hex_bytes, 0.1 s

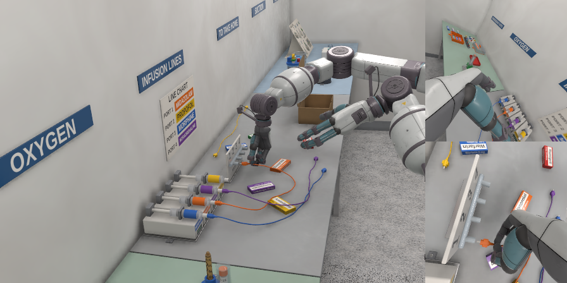R 104 830 1754, -40 73 -55, 43 68 59, 0, tips 24 48 133, 28 65 136, 9 55 83. L 270 527 1349, -67 44 59, 58 -18 79, 119, tips 21 13 152, 30 -130 154, 6 -130 154. Base. Camera 907, -3 38 93, 100 7 0

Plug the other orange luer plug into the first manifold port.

8037FE803800800800FED800800800800800800800800800800800800800800800000800800800800800800800800800800800800
